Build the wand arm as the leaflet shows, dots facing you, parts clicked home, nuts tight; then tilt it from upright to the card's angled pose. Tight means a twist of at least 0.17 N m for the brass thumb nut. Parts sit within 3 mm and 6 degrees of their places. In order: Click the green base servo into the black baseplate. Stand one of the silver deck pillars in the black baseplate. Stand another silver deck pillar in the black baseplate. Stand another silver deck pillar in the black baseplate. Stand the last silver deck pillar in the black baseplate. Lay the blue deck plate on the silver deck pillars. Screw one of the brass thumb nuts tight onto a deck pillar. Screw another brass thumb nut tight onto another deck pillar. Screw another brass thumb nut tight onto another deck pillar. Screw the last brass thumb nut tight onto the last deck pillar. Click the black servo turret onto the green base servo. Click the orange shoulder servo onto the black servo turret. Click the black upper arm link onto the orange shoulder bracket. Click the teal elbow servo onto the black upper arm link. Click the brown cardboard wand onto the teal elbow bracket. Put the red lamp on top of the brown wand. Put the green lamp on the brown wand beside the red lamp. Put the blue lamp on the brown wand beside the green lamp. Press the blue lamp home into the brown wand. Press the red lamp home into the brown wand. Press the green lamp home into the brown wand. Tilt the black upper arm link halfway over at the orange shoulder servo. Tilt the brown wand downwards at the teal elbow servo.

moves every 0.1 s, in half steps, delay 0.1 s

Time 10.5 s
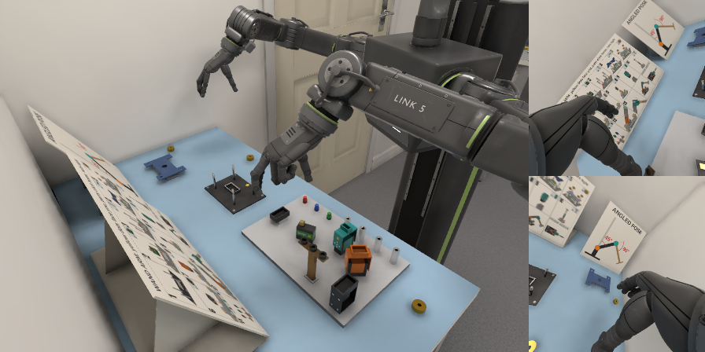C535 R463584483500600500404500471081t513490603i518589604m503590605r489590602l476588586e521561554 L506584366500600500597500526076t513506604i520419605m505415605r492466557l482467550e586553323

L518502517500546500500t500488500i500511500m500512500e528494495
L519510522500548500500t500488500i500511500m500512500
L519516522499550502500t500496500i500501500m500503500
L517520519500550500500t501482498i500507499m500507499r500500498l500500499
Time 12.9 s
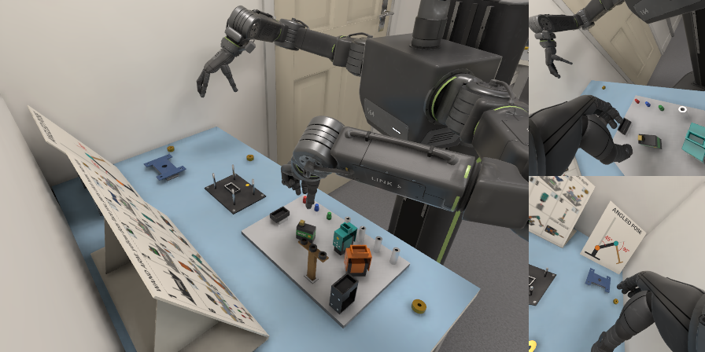C535 R463584483500600500404500472081t513490603i518589604m503590605r489590602l476588586e521562553 L517606381500600500517500402034t513484604i520438605m505438605r492466556l482467550e584562322

L508530508500550500500
L508530508500550500500
L507532506500550500500e458504515
L507532506500550500500e455492519
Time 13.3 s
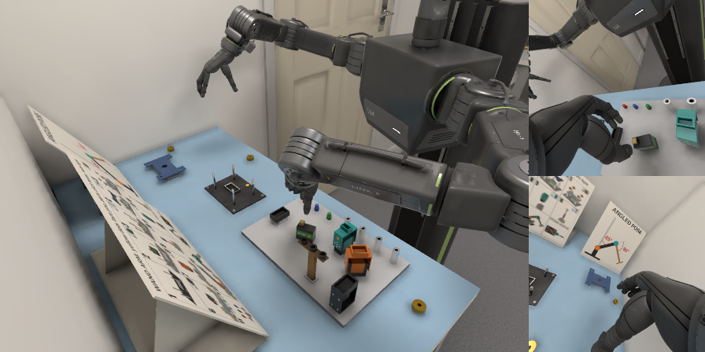C535 R463584483500600500404500471081t513490603i518589604m503590605r489590602l476588586e521562553 L518611382500600500489500401034t513484604i520438605m505438605r492466556l482467550e578564324

L503530503500548500500e457482519
L503524503500544500500e459480520
L501520502500534500500e466480517
L502518501500522500500e478482512
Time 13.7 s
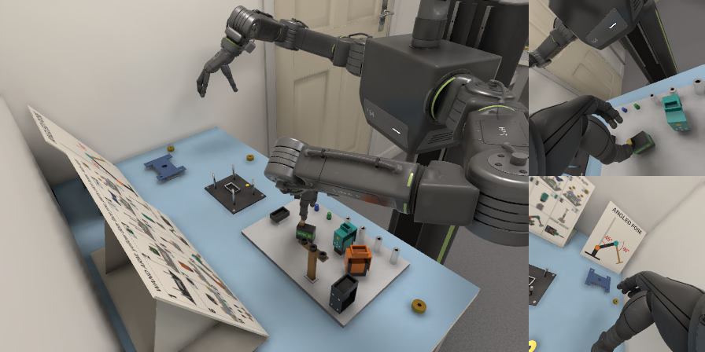C535 R463584483500600500404500471081t513490603i518589604m503590605r489590602l476588586e521562553 L519616383500600501463501407034t513484604i520438605m505438605r492466556l482467550e571563327

L502516499
hold
hold
L502502501
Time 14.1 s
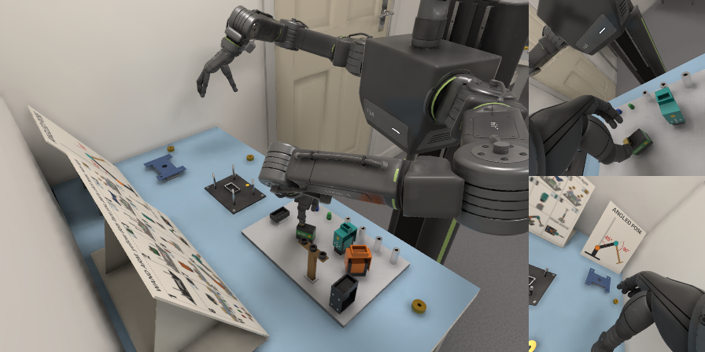C535 R463584483500600500404500471081t513490603i518589604m503590605r489590602l476588586e521562553 L519619383500600501454501411034t513484604i520438605m505438605r492466556l482467550e569561328

hold
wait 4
L504498499
hold
hold
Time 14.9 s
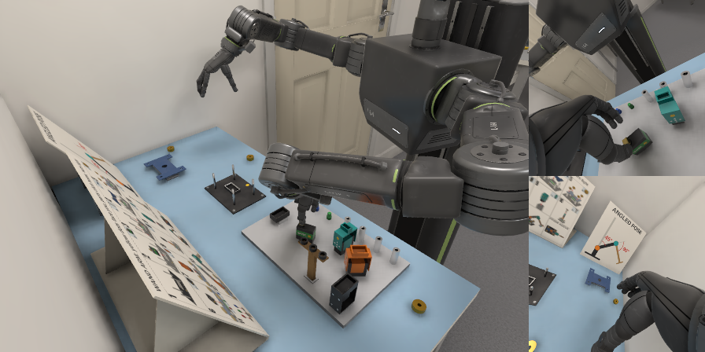C535 R463584483500600500404500471081t513490603i518589604m503590605r489590602l476588586e521562553 L519619383500600501454501411034t513484604i520438605m505438605r492466556l482467550e569561328

L502498501
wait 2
L502508501498500499500
L500520500
L500538500
